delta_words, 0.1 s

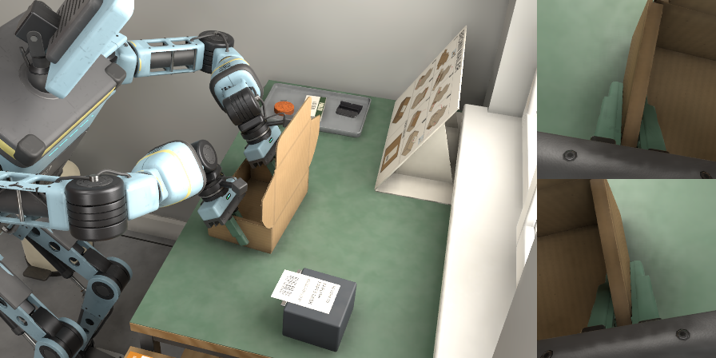R -35 1021 1087, 49 85 -20, -38 0 -92, 9. L 54 1020 1294, 48 85 -20, -38 0 -92, 9. Base. Camera 1046, 1 62 78, 100 -2 0

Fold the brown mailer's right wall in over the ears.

R right 1 down 2 near 1 tipright 1 open 19 L down 3 tipright 1 open 19 B500500500
